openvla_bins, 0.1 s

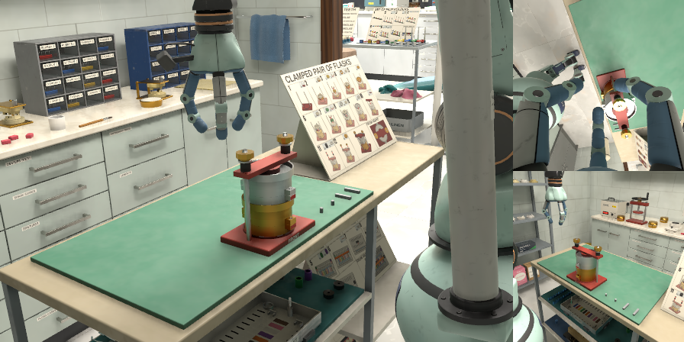R -59 -74 910, 4 94 33, -13 -32 94, 49, tips 0 -32 147, 28 16 146, -28 16 147. Base. Camera 499, -4 -95 -32

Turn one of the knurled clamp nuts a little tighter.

127 128 125 128 128 128 88 128 128 128 128 128 128 128 128 128 128 128 128
